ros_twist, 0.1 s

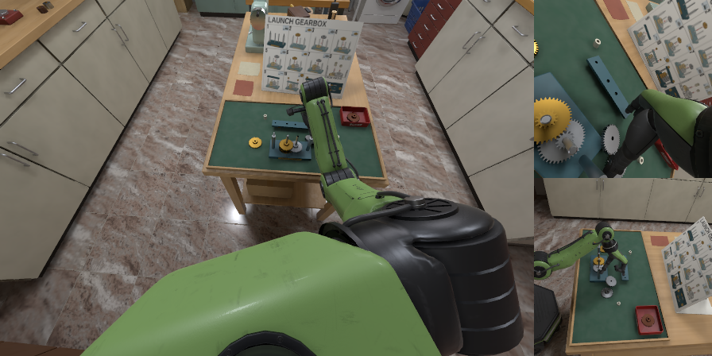R 548 -334 71, -35 -23 -91, 93 -19 -31, 71, tips 15 -12 123, 15 105 124, 6 43 77, -10 41 66. Base. Camera 110 -18 639, 43 -13 -89, -29 -96 0

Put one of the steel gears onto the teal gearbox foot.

twist: {linear: {x: 0.000, y: -0.003, z: -0.021}, angular: {x: 0.00, y: 0.00, z: 0.00}}
gripper: {position: 0.061}
thumb: {thumb_x: -0.001, thumb_y: 0.082, thumb_z: 0.008}
index: {index_x: 0.002, index_y: -0.095, index_z: 0.007}
middle: {middle_x: 0.000, middle_y: 0.000, middle_z: 0.000}
ring: {ring_x: 0.000, ring_y: 0.000, ring_z: 0.000}
cmd_vel: {linear: {x: 0.000, y: 0.000}, angular: {z: 0.00}}
